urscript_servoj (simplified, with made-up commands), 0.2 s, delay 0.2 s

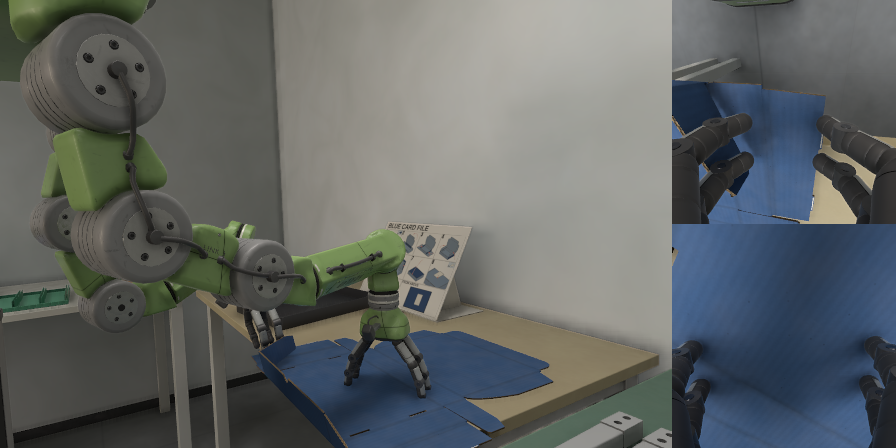R joints -18 10 45 40 142 115 35, 550 -48 15, 0 0 -100, -57 82 0, 126, tips 19 -74 146, 18 74 146, -18 74 146, -18 -74 147. L joints 17 -16 25 105 141 138 23, 417 242 40, 16 -18 -97, 6 98 -17, 52, tips 18 34 147, 18 -34 146, -18 -34 147, -18 34 147. Torso joints 708. Base. Camera 58 -739 388, 49 87 -7, 87 -50 -4
right: servoj([-0.3055, 0.1658, 0.7806, 0.6980, 2.4768, 2.0096, 0.6083])
right: rq_move(0)
right: set_thumb([0.019, -0.074, 0.146])
right: set_index([0.018, 0.074, 0.146])
right: set_middle([-0.018, 0.074, 0.146])
right: set_ring([-0.018, -0.074, 0.147])
left: servoj([0.2886, -0.2715, 0.4291, 1.8362, 2.4557, 2.4065, 0.4027])
left: rq_move(151)
left: set_thumb([0.018, 0.034, 0.147])
left: set_index([0.018, -0.034, 0.146])
left: set_middle([-0.018, -0.034, 0.147])
left: set_ring([-0.018, 0.034, 0.147])
set_torso([0.708])
set_base([0.000, 0.000, 0.0000])

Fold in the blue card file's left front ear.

right: servoj([-0.3061, 0.1661, 0.7599, 0.6952, 2.4871, 1.9862, 0.6212])
right: set_thumb([0.018, -0.073, 0.147])
right: set_index([0.018, 0.074, 0.147])
right: set_middle([-0.018, 0.071, 0.147])
right: set_ring([-0.018, -0.075, 0.146])
left: servoj([0.0309, -0.2058, 0.3732, 1.8285, 2.4844, 2.3115, 0.7096])
left: rq_move(152)
left: set_thumb([0.018, 0.033, 0.147])
left: set_index([0.018, -0.034, 0.147])
left: set_middle([-0.018, -0.033, 0.147])
